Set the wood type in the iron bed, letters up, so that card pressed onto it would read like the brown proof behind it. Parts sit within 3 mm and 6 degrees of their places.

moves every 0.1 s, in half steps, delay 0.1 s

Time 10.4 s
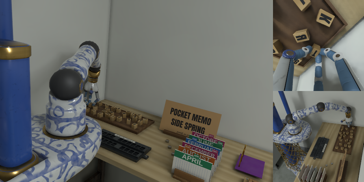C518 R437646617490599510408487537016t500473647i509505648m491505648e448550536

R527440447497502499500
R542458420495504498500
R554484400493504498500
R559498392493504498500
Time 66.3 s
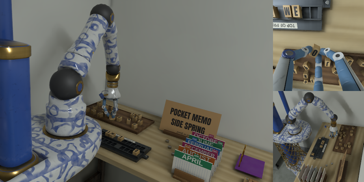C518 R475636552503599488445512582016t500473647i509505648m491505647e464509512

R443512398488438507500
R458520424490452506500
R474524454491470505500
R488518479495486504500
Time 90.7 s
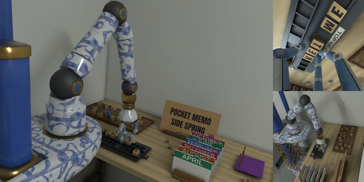C518 R501646515504600497552501585027t500454646i506504646m491505647e478506501

hold
Ri501500500
Rt500501500
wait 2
R501498502
R501494504
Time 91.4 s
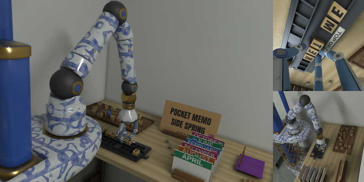C518 R501646515504600497552501585026t500456646i508505647m491505647e478506501

R501478504
R500464506500506500500
R507458529502526499500
R516460558502548499500
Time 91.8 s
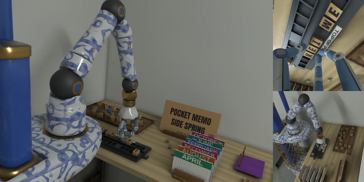C518 R501642516504600497553500585026t500456646i508505647m492505647e475503500

R521474582504562500500t500501500
R523488592504566500500
R524496596504568500500
R525498598502568499500
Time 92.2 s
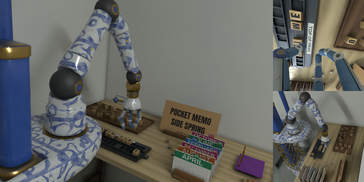C518 R505636531503600498582499557026t500457646i508505647m492505647e469504505

R524498596502566499500
R524498596504566500500
R524498596504568500500
R526498595504568500500
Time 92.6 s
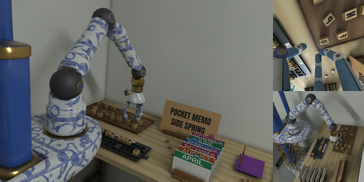C518 R510636552502600498599499511026t500457646i508505647m492505647e465514517

R526498595504566499500
R526498595504566499500
R525502593504566500500
R522506586504562500500
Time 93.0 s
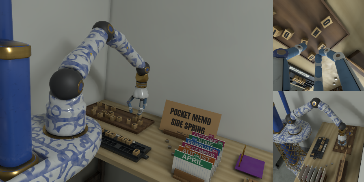C518 R515635572501600498593499463026t500457646i508505647m492505647e464528526

R517512562503548501500
R513516538503532501500
R506512517502516499500
hold
